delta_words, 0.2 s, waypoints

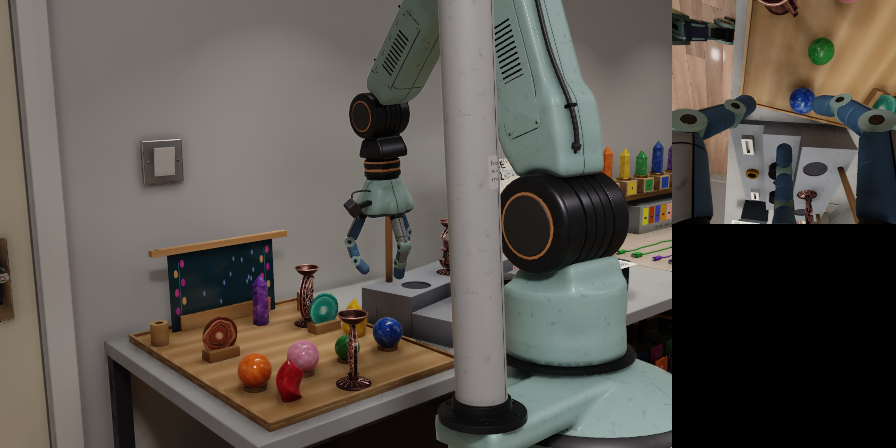R 81 292 1203, 5 100 3, -39 -1 92, 60, tips 0 -38 147, 33 19 146, -33 19 146. Base. Camera 469, 0 18 98, 100 2 0

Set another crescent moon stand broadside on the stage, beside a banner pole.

R left 27 down 9 near 43 ccw 5t500501500i500500500m500500500 B500500500
